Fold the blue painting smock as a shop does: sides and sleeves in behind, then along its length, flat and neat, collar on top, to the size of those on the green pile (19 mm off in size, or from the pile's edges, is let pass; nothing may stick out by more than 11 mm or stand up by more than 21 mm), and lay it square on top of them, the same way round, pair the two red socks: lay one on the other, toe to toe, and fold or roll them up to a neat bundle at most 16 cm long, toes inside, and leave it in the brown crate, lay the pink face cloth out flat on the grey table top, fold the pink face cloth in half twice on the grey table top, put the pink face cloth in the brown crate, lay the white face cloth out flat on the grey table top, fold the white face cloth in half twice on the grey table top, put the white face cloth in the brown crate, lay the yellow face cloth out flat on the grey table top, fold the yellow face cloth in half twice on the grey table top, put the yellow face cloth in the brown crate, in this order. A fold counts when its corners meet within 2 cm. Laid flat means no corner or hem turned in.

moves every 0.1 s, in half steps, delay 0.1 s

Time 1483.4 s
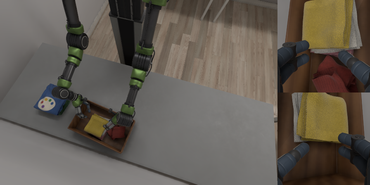C570 R406733291536568436477440424045t500468645i512530647m488530647e404664395 L446733274430567476534561572045t500532646i512470647m488470646e505658353

R498480500504500499500 L500484500
R498480500 L500482500502498498500
R498482500502500498500 L500484502502498498500
R500488500502500498500 L500490502502500498500
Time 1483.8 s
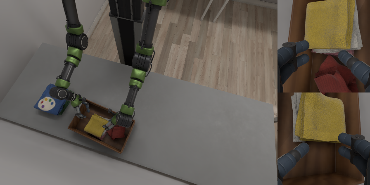C570 R405730291536569438477442422045t500468645i512530647m488530647e404664394 L446730273431569477533558574045t500532646i512470647m488470646e505658353

hold
hold
L502498502
hold
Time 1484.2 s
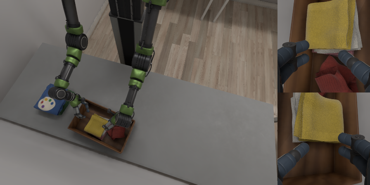C570 R405729291537570438477443421045t500468645i512530647m488530647e404663393 L446729273431569478534558574045t500532646i512470647m488470646e505657352

R501498504 L501496504
R504490513493500503500 L504490513493500503500
R506482523487500504500 L506482521489500506500
R509476530483500505500 L511476530485500507500
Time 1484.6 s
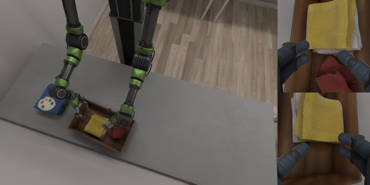C570 R406728291536569437477441423045t500468645i512530647m488530647e404664394 L446728274431568477534559573045t500531646i512470647m488470646e505658354

R511474532481500505500 L511474532482500509500
R512480535481500505500 L510480536482500509500
R514486537481498505500 L510486538482500509500
R516490539481500505500 L511490542483500507500
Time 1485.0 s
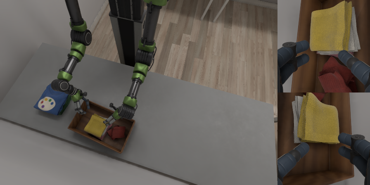C570 R408724298534561429479431431045t500468645i512530647m488530647e408669408 L448724281427561469530569566045t500531646i512470647m488470646e510665368

R517490542483500505500 L511490542483500507500
R517490542483500505500 L511490544485500507500
R517490542483500505500 L511490544484500509500
R519490544481500505500 L511490544484500509500
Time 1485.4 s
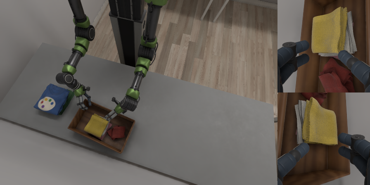C570 R410722304532556423482424437045t500468645i512530647m488530647e410670418 L450722287425555464527576559045t500531646i512470647m488470646e513668377

R517492542483500505500 L511492541485500507500
R511494528487500504500 L507494528489500506500
L504496515493500503500
hold
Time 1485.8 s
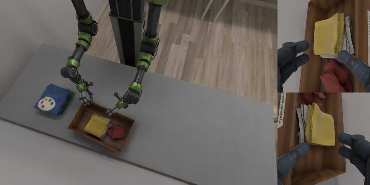C570 R412721310531549418484418445045t500468645i512530647m488530647e413671429 L451721293423549459524582553045t500531646i512470647m488470646e516670388

hold
hold
hold
hold
